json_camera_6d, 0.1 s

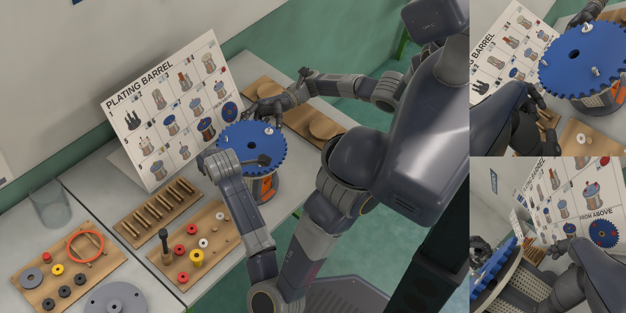R 76 -82 1657, -25 84 -48, -97 -21 14, 89, tips 15 -5 124, 24 99 125, 7 98 125, -10 40 66, -21 40 59. L -37 60 1454, -1 61 79, 21 77 -60, 20, tips 17 -22 107, 17 -71 108, 7 -44 74, -10 -41 65, -22 -39 59. Base. Camera 1331, 2 -62 -78
{"right": {"position": [0.076, -0.082, 1.657], "rotation": [-0.019, -0.499, -0.866, -0.967, -0.211, 0.143], "gripper": 0.089, "thumb": [0.015, -0.005, 0.124], "index": [0.024, 0.099, 0.125], "middle": [0.007, 0.098, 0.125], "ring": [-0.010, 0.040, 0.066], "little": [-0.021, 0.040, 0.059]}, "left": {"position": [-0.037, 0.060, 1.454], "rotation": [0.977, -0.161, 0.142, 0.214, 0.773, -0.598], "gripper": 0.020, "thumb": [0.017, -0.022, 0.107], "index": [0.017, -0.071, 0.108], "middle": [0.007, -0.044, 0.074], "ring": [-0.010, -0.041, 0.065], "little": [-0.022, -0.039, 0.059]}, "base": [0.000, 0.000, 0.000]}

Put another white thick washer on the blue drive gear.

{"right": {"position": [0.076, -0.082, 1.657], "rotation": [-0.019, -0.499, -0.866, -0.967, -0.210, 0.143], "gripper": 0.089, "thumb": [0.015, -0.005, 0.124], "index": [0.023, 0.099, 0.125], "middle": [0.007, 0.099, 0.125], "ring": [-0.010, 0.040, 0.066], "little": [-0.021, 0.040, 0.059]}, "left": {"position": [-0.040, 0.099, 1.482], "rotation": [0.977, -0.160, 0.142, 0.213, 0.768, -0.604], "gripper": 0.021, "thumb": [0.017, -0.023, 0.107], "index": [0.017, -0.072, 0.108], "middle": [0.007, -0.044, 0.074], "ring": [-0.010, -0.040, 0.065], "little": [-0.022, -0.039, 0.059]}, "base": [0.000, 0.000, 0.000]}
